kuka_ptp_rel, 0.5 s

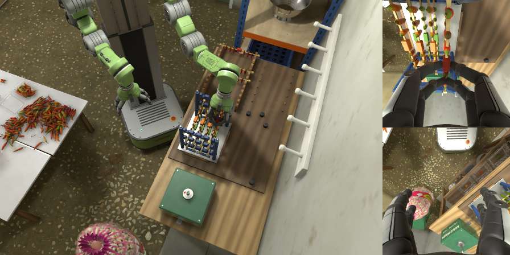R joints -11 -30 91 57 105 165 26, 441 -127 255, 0 0 -100, 0 100 0, 126, tips 18 -74 147, 18 74 147, -18 74 147, -18 -74 147. L joints 5 26 29 63 146 132 -3, 656 191 241, 23 -22 -95, 70 72 0, 9, tips 18 12 146, 18 -12 146, -18 -7 144, -18 5 144. Torso joints 803. Base. Camera 1180 -143 1373, -42 17 -89, 38 92 -1

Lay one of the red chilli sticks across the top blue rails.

R: PTP_REL {A1 0.00, A2 -0.30, A3 0.15, A4 0.20, A5 -0.02, A6 0.02, A7 -0.02}
L: PTP_REL {A1 0.13, A2 -0.07, A3 2.78, A4 -0.11, A5 -2.84, A6 4.44, A7 -2.51}
L: GRIP(15.8)
L: SET_thumb({thumb_x 0.0, thumb_y 9.7, thumb_z 2.4})
L: SET_index({index_x 0.0, index_y -12.7, index_z 3.0})
L: SET_middle({middle_x 0.0, middle_y -9.5, middle_z 2.1})
L: SET_ring({ring_x 0.0, ring_y 9.4, ring_z 2.2})
